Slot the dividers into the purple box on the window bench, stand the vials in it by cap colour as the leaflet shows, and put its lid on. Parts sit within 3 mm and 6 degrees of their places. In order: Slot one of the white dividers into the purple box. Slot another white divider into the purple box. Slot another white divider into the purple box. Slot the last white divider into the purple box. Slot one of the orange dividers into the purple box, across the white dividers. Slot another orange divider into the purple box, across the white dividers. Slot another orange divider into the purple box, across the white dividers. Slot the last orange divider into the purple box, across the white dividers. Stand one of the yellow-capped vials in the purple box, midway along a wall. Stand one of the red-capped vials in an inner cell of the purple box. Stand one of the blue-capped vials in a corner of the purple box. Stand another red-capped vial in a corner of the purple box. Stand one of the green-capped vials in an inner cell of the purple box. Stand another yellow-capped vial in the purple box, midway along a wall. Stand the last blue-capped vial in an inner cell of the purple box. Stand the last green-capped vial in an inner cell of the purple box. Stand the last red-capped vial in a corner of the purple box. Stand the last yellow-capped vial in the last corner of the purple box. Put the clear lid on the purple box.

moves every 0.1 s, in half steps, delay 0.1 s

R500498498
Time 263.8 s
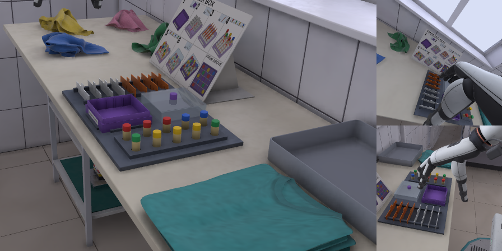C526 R417581607500600500597500526137t521485675i530648677m506649678r482650673l460647646e331536508

Ri499500500m500498500
Ri497500500m500473498r500485502l500497502
Ri494500500m501437479r501441491l502469509
Ri493500499m502423446r502416458l509424494
Rm503444439r503429424l511414454
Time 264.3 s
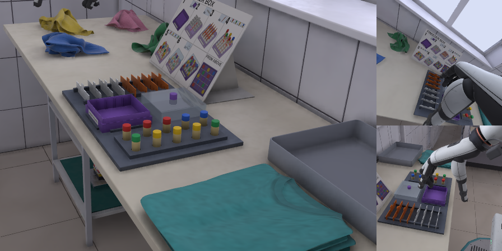C526 R417581607500600500597500526119t521485675i525648677m506600666r483608670l461627654e331536508

Rm502477457r501468434l507445436
Rr501494465l501486451
Rm500498491l500502478
Ri499501500m500500493r501500497l501501492
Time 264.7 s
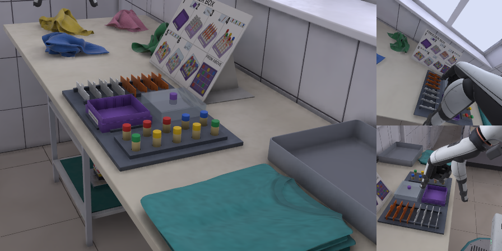C526 R417581607500600500597500526097t521484675i522643678m509562611r485556595l469555589e331536509

R510508499t500506501i499496500l501500495
R528518501500502498500t500511501i500490500
R550532506t500513501i500488500
R565544509502504496500t500513500i500489500
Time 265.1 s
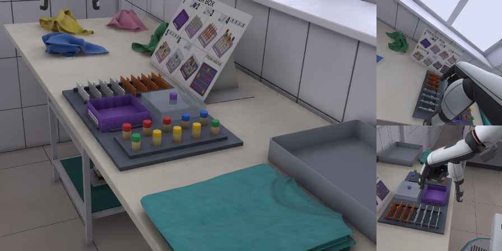C526 R423584608501600500597499525082t522495677i521633678m509562605r486557593l470555585e333535511

R577552511503504494500t500513500i500488500
R580554509503504494500t500513500i500488500
R582554509503504494500t500513500i500489500
R581554511505504492500t500512500i500488500
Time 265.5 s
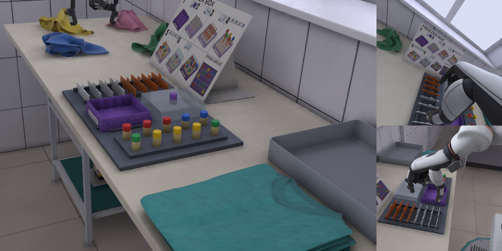C526 R440596611503600500597497523058t522511677i521619678m509562605r486557593l470555585e339535520

R581552511503504492500t500511500i500488500
R578550509503504492500t500510500i500488500
R566542507503504492500t500510500i500488500
R546530505t500509500i500487500
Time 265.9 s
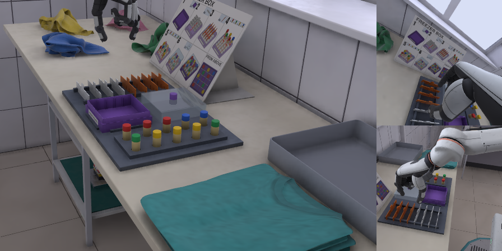C526 R455606613506600501598494520040t522523677i521606678m509562605r486557593l470555585e346536527

R526516503503502494500t500510500i500487500
Rt500510500i500487500
R500498498t500511500i501488500
Rt499511500i500493500
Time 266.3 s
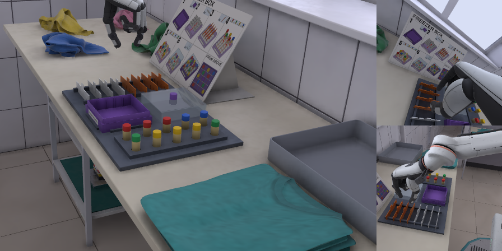C526 R460610614508600502598491519017t522537677i522588679m509562605r486557593l470555585e350537530

Rt500511500i500496500
R498498498500500500500t500502499i500495498
Rt500499500i500499500
Rt500503500i500501500 B500499501
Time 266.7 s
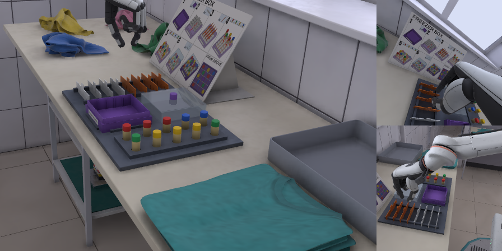C526 R460610614508600502598491519006t521545676i523582678m509562605r486557593l470555585e350537530

Rt501512497i502491497m500500498r500501499l501500499 B501491506
Rt502526492i504476491m500499495r500500496l501501496 B502477516
Rt500499500i500501500m500500501r500500501l501500500 B504463526
Rt500503500i500499500m500500499r500500499l500500499 B506452533
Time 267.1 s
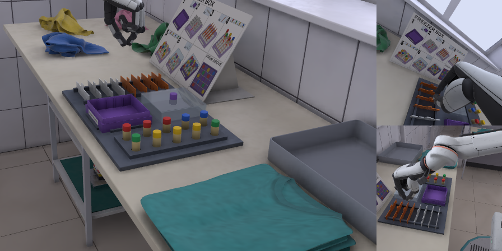C526 R459610612508600502597491523000t522556674i524573675m509561602r486557591l470556582e352537522

Rt499493503i498511503m500501503r500500503l500500502 B507445538
Rt500499501i499502501m500500501r500500501 B507442541
Rt499495502i498508502m500500502r500500502 B506444539
Rt500497501i499504501 B506450535
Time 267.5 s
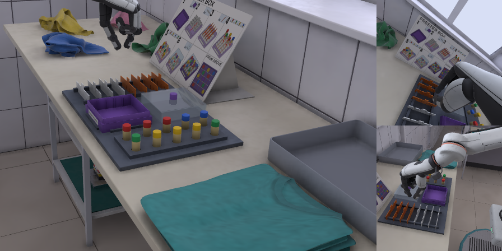C526 R457610605508600503594491533000t521551676i523580677m509562605r486557593l470556584e358537508

B505461528
B503475518
B501490508
hold
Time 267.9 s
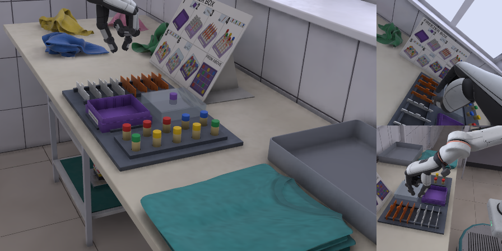C526 R455610601508600504591491540003t521549677i522583678m509562606r486557594l470556584e365537495

hold
hold
hold
hold
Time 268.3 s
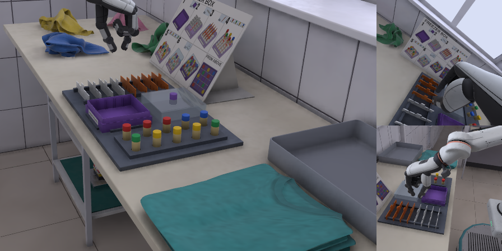C526 R455610602508600504591491540003t521549677i522583678m509562606r486557594l470556584e365537495

R499508497e500510500
R499522497e500524500
R499540497e500536500
R501548498e500540500
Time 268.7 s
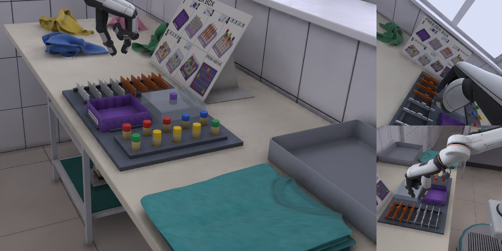C526 R455615602508600504591491540003t521549677i522583678m509562606r486557594l470556584e365542495

R501548498e500542500
R499540497e500542500
R499538497e500542500
R499538497e500542500
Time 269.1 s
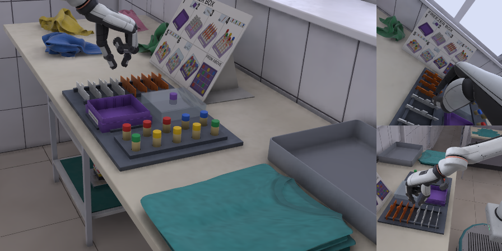C526 R455625602508600504591491540003t521549677i522583678m509562606r486557594l470556584e365551495

R501534496e500542500
R499522496e499536497
R499506497
hold
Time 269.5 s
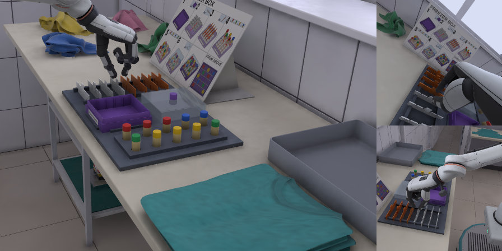C526 R455630602508600504591491540003t521549677i522583678m509562606r486557594l470556584e365557495

hold
hold
hold
R494512498
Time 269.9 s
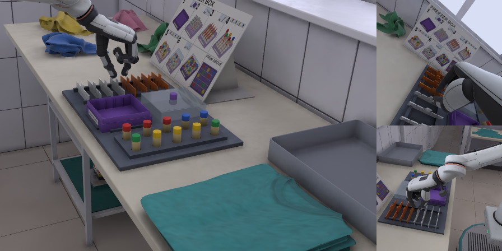C526 R455630602508600504591491540003t521549677i522583678m509562606r486557594l470556584e365557495

R490524499
R492528499
R497520497t500504500i500498500
R499514497t500506500i500496500
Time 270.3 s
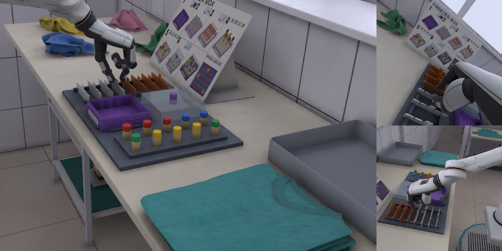C526 R454635602508600504591491540002t521549677i522583678m509562606r486557594l470556584e365558496

R501506498t500506500
R501502498t500505500i501496500
Rt500505500i501496500
Rt500505500i501496500
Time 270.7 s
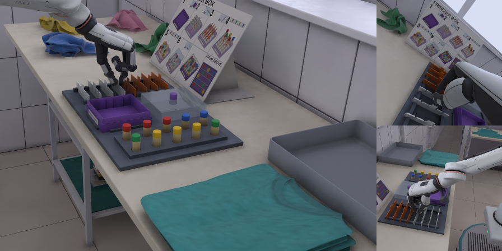C526 R454637602508600504591491540000t521556677i523579678m509562605r486557594l470556584e365558496

Rt500500499i500497500
Rt500504498i500496498m500500499r500500499
R499500497t501509496i501491496m500500495r500500496l500500497
Rt501514496i502489496l501501496
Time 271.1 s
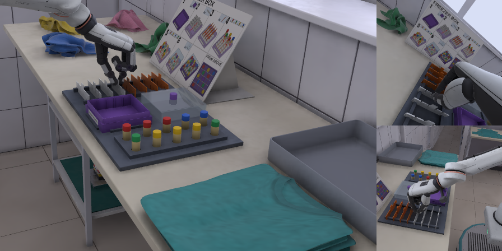C526 R454637602508600504591491540000t521557676i523576678m509562605r486557593l470556584e365558496

Rm500500495r500500496
R499486497t501512496m500500496r500500496l501501496
R501468498i502489496m500500496r500500496
R503446491t501511496m500500496r500501496l500501497
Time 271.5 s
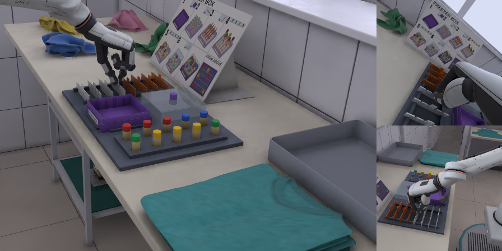C526 R454635602508600504591491540000t521558676i523576678m509562598r486557588l470557579e365558496

R508430477498498499500m500500496r500501496l500501497
R514436452m500500496r500501496l500501497
R526462424497500497500m500500496r500501496l500501497
R535488404495500496500m500500496l500501497
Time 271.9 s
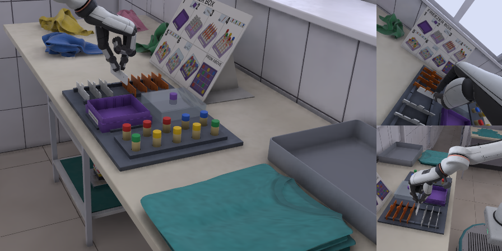C526 R456623595509600503591491541000t521558676i524576678m509562593r486558583l469558575e363557492

R535498398494500498500m500501497r499502498
R535498398494500498500
R534498400493500496500
R530506413m500501499r500502499
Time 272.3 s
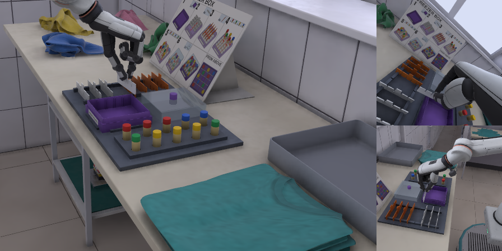C526 R464622573511599500590490541000t521558676i524576678m509563590r486559580l469559573e358556482

R523516434494502498500
R514516458
R506508481
hold
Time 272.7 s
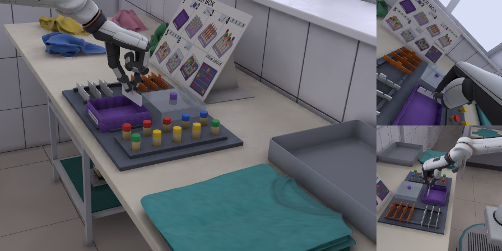C526 R468625561512599497591491541000t521558676i524576678m509564589r486561580l469559572e354555478

hold
hold
hold
R497504497502504494500
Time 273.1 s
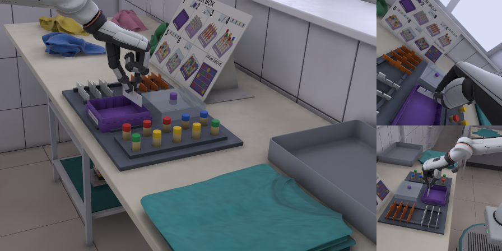C526 R469625561512599496591490541000t521558676i524576678m509564589r486561580l469559572e354555479

R493510496505508491500
R492512497
R496512501
R497508501
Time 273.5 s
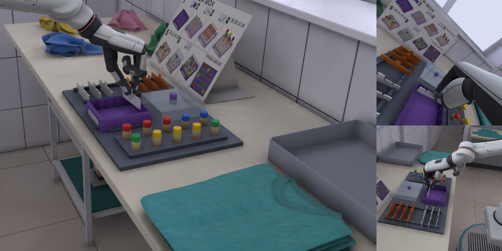C526 R468627561516599498592486538000t521558676i524576678m509564589r486561580l469559572e352555477

R497506503
R499506502504500501500
R501510498506500502500
R503512492507500504500
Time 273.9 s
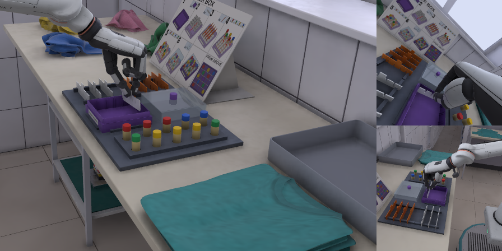C526 R468629561515599500592486537000t521558676i524576678m509564589r486561580l469559572e352555477

R503514492509500505500
R503518492509500503500
R503522492506500502500t502508497i501492497
R500522494504500501500t500503499i500497499
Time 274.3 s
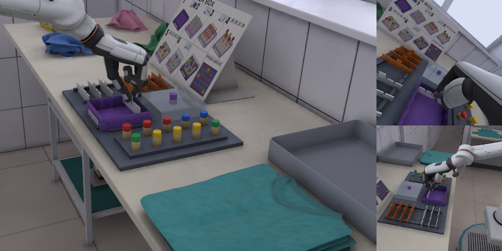C526 R468633560512599505592487537000t521558676i524576678m509564589r486561580l469559572e352556477

R499516497t500499500i500501500
R498508499500500500500t500499500i500502500
Rt500498500i500502500
Rt500498500i500502500
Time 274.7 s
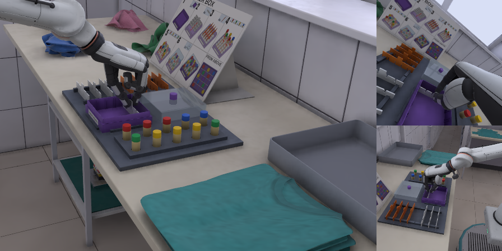C526 R468636560512599506592487537000t521556676i524578678m509564589r486561580l469559572e352555477

Rt500495500i499505500m500499502r500499502l500499502
Rt500495500m500501505r500498506l500499504
Rm500499507r500498505l500498504
Rm500498511r500498509l501498508
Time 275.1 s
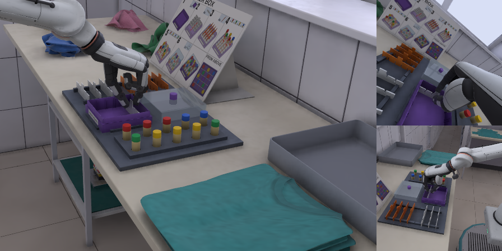C526 R468636560512599506592487537002t521551676i523583678m509564594r486559585l469558576e352555477

R499498497l501498506
Rm500501505r500499507l500500504
Rm500500503l500500502
Rm500500503l501500502
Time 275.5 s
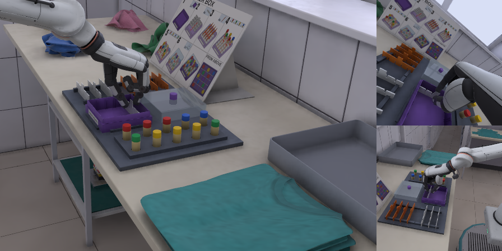C526 R468636560512599506592487537001t521550676i523583678m509563602r486557592l469556582e352555477

hold
R500486500
R498466499l500499501
R489452513
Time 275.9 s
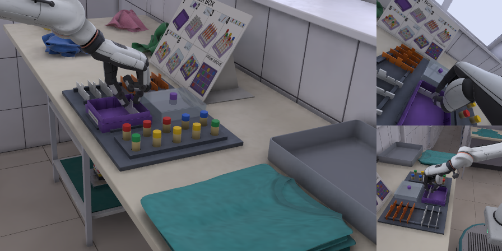C526 R468633560512599506592487537001t521550676i523583678m509562605r486557593l470556584e351556477

R477450537499500502500
R464462562
R455484576497496501500
R450498584497496503500
